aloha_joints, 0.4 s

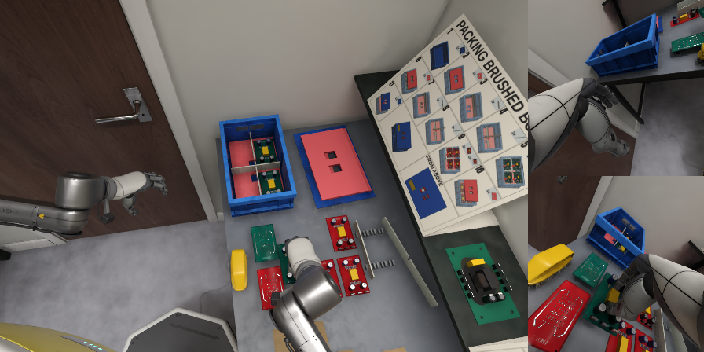R joints -13 56 -28 132 20 -51 27, 418 -322 891, 4 -2 -100, 91 40 3, 12, tips 15 30 134, 16 71 135, 7 47 70, -11 45 62. L joints 33 53 -76 127 11 -58 66, 478 122 900, -3 -5 -100, -88 47 0, 81, tips 11 -3 134, 25 -99 135, 7 -100 135, -12 -100 131. Torso joints 854. Base. Camera 187 -297 1766, 47 12 -88, 25 -97 0
[0.576, 0.930, -1.319, 2.210, 0.200, -1.015, 1.152, 0.78, 0.011, -0.003, 0.134, 0.025, -0.099, 0.135, 0.007, -0.100, 0.135, -0.012, -0.100, 0.131, -0.227, 0.984, -0.481, 2.300, 0.355, -0.890, 0.475, 0.12, 0.015, 0.030, 0.134, 0.016, 0.071, 0.135, 0.007, 0.047, 0.070, -0.011, 0.045, 0.062, 0.854, 0.000, 0.000, 0.000]

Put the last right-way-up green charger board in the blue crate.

[0.575, 0.931, -1.319, 2.212, 0.199, -1.014, 1.153, 0.78, 0.010, -0.002, 0.134, 0.025, -0.099, 0.135, 0.007, -0.100, 0.135, -0.012, -0.100, 0.131, 0.048, 0.900, -0.565, 2.329, 0.401, -1.145, 0.548, 0.00, 0.016, 0.046, 0.129, 0.019, 0.055, 0.131, 0.007, 0.048, 0.068, -0.011, 0.046, 0.060, 0.854, 0.000, 0.000, 0.000]
